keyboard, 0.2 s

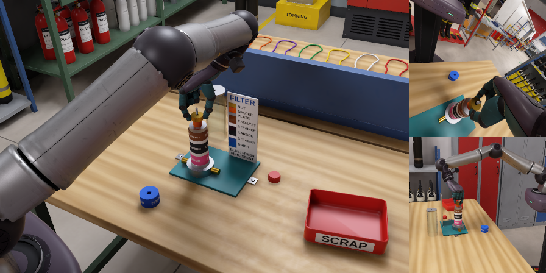R -48 583 898, 0 100 0, -99 0 -12, 14, tips 16 26 124, 15 66 126, 6 45 63, -10 42 56, -22 41 51. Base. Camera 762, -3 59 81, 100 5 0

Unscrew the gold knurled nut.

> d1 r1 e24 z6 thumb 0 -5 0 index 0 5 0
